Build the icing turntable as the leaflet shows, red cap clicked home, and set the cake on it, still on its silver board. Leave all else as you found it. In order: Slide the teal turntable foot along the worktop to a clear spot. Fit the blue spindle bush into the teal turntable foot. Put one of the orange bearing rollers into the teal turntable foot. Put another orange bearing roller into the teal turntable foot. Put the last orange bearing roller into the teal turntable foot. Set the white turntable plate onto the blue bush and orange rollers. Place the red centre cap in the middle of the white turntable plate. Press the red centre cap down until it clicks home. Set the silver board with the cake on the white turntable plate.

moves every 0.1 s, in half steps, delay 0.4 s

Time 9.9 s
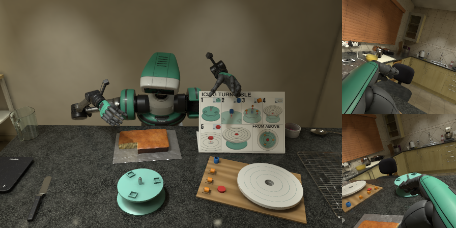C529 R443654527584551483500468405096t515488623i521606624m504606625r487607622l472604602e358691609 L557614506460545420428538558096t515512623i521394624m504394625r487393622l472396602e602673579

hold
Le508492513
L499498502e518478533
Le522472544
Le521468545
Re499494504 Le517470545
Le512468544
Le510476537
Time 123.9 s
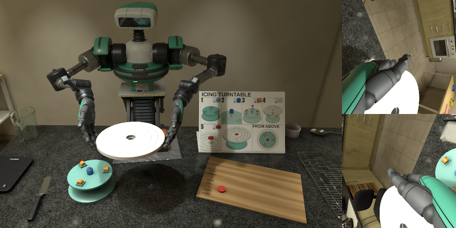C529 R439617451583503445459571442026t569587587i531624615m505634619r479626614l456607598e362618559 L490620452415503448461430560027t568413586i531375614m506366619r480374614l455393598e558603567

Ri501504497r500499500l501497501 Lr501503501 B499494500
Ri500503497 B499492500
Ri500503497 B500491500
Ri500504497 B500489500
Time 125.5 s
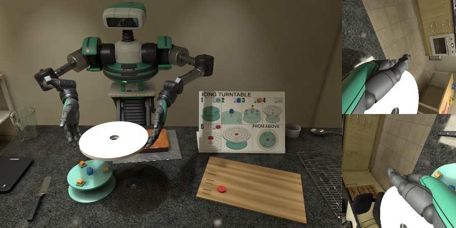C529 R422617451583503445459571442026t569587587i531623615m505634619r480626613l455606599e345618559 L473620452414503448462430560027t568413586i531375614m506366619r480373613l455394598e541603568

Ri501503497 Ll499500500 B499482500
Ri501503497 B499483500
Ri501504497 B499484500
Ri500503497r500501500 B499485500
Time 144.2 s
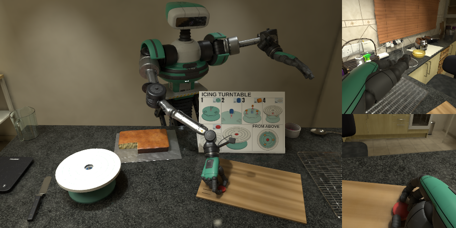C529 R554693445545585472446501416014t517525607i517567608m506544565r490541558l479540553e483629533 L627601512488574434417529548027t568413586i531375614m506366619r480374613l455393598e642585634

R418452507500526500500r500501499l500501499e432480492
R397462508500530500500e422484495
R385466507500532500500e420484501
R384470509500532500500e425486504
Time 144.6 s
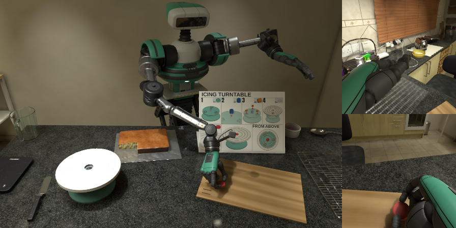C529 R550684445543585469440500420015t517526607i517567608m506545563r490541557l478541551e476624531 L627601512488574434417529548027t568413586i531375614m506366619r480374613l455393598e642585634

R385468507500532500500e430484508
R384470509502532501500e432484512
R382468508502534501500e435482514
R382468508502534501500e437484518
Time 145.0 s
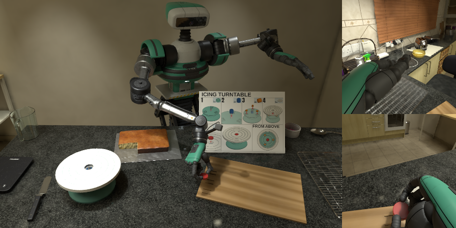C529 R526675446535584459423500436015t517526607i517567608m506545563r490542556l478542551e460621531 L627600512488574434417529548027t568413586i531375614m506366619r480374613l455393598e642585634

R384470506500534500500e445486517
R384474506500534500500e445482521
R382480508500532500500
R382484508502532501500
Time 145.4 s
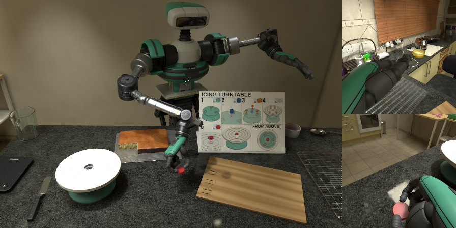C529 R506669448525585453412500453015t517526607i517567608m506545563r490542556l478542551e447618533 L627601512488574434417529548027t568413586i531375614m506366619r480374613l455393598e642585634

R382490508502532501500
R381494506500532500500
R381496506500534500500
R381494506500534500500
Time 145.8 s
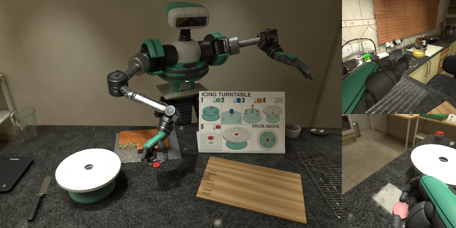C529 R482665449515584449404501474015t517526607i517567608m506545563r490542556l478542551e436615538 L627601512488574434417529548027t568413586i531375614m506366619r480374613l455393598e642585634

R381494506500534503500
R381496506500532503500e474486518
R384496506500532500500
R388498507500532500500
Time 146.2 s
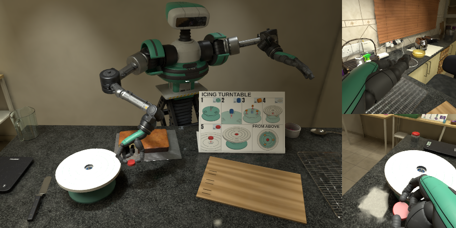C529 R457663450503585447400501496015t517526607i517567608m506545563r490542556l478542551e428614543 L627601512488574434417529548027t568413586i531375614m506366619r480374613l455393598e642585634

R404504506500528500500
R428514504500522500500
R454518501500514500500
R480520500
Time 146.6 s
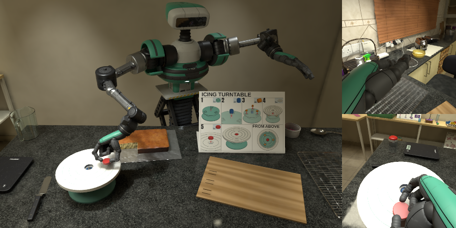C529 R430663451489585448402501522015t517526607i517567608m506545563r490542556l478542551e423612546 L627601512488574434417529548027t568413586i531375614m506366619r480374613l455393598e642585634

R494514501500502503500 Li500497497
hold
hold
hold
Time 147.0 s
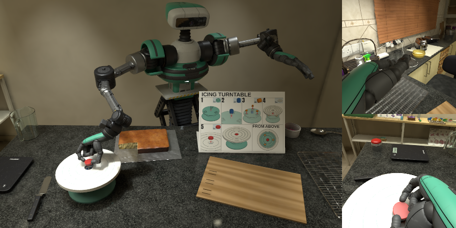C529 R419665452484585450405501532015t517526607i517567608m506545563r490542556l478542551e423613547 L626601512488574434417529548027t568413586i531375614m506366619r480374613l455393598e642585634

R502502501 Li501497497
R503504500500500497500
R503508500
R503510500498500496500
R503512500500500497500
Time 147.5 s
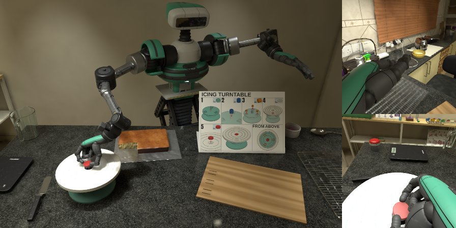C529 R418667452482585450405500533015t517526607i517567608m506545563r490542556l478542551e423613546 L627601512488574434417529548027t568413586i531375614m506366619r480374613l455393598e642585634

R502510501 Li500497497
R502508501
R500506500
hold
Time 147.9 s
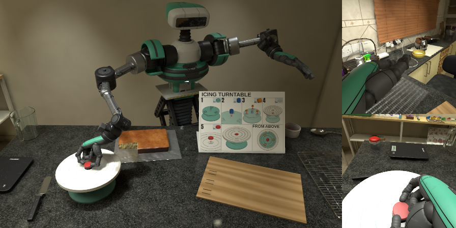C529 R419669452484585449406502533015t517526607i517567608m506545563r490542556l478542551e423613546 L627601512488574434417529548027t568413586i531375614m506366619r480374613l455393598e642585634

hold
hold
Rt500502499i501497499
Rt500499500i500499500
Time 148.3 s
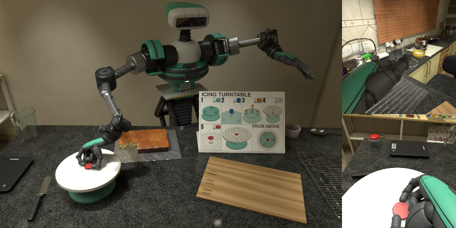C529 R419670452484585450406502533015t517526607i517567608m506545563r490542556l478542551e424614546 L627601512488574434417529548027t568413586i531375614m506366619r480374613l455393598e642585634

Ri500501500
Rt500498500i500502500
Rt500497500i500503500
Rt499496500i499504500m500500501r500500501l500500501
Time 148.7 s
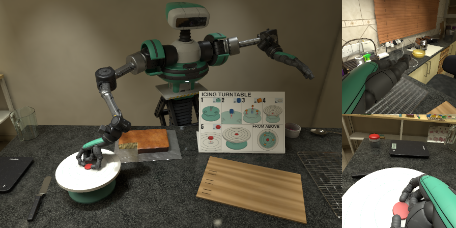C529 R419670452484585450406502533015t517526607i518567608m506545563r490542556l478542551e424614546 L627601512488574434417529548027t568413586i531375614m506366619r480374613l455393598e642585634

Rt499493500i499508500m500499505r500500503l500499503
Rt499495500m500500506r500499504l501497504
Rm500500506r500498507l500499504
Rm500500506r500499505l500500502
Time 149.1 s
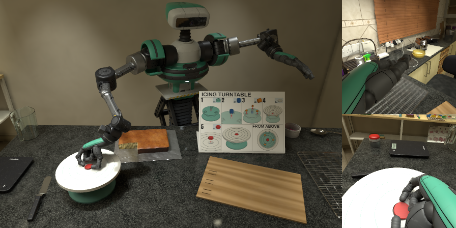C529 R419670452484585450406502533019t517523607i517569608m506545563r490542556l478542551e424614546 L627601512488574434417529548027t568413586i531375614m506366619r480374613l455393598e642585634

R502498501r500500504l500500502
R500492500m500500503r500500502
R502486501r500500502l501500502
R503478502503496500500m500500501
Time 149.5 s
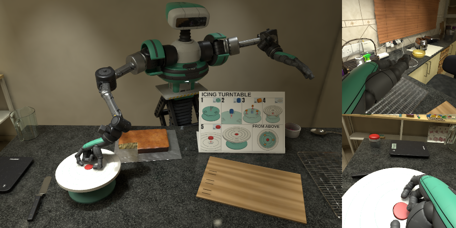C529 R419670452484585450406502533028t516517607i516576608m506544570r490540562l478540555e424614546 L627601512488574434417529548027t568413586i531375614m506366619r480374613l455393598e642585634

R510476507507490500500r500500501l500500502
R517478510513482500500
R525484513518474499500
R529488514521468498500l501500501
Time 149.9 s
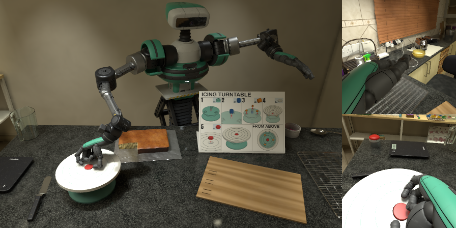C529 R420669452485585450405502533028t516517607i516577608m506544574r490540565l478540557e423613546 L627601512488574434417529548027t568413586i531375614m506366619r480374613l455393598e642585634

R532490514523466499500
R534492515523466499500
R534492515523466499500
R531490515523466499500
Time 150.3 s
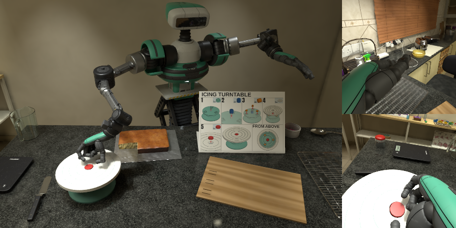C529 R424665454492590457402500519028t516517607i516577608m506544574r490540566l478539559e420611549 L627601512488574434417529548027t568413586i531375614m506366619r480374613l455393598e642585634

R528492513520472500500
R520494510514480498500
R512498507508488499500
R503498502
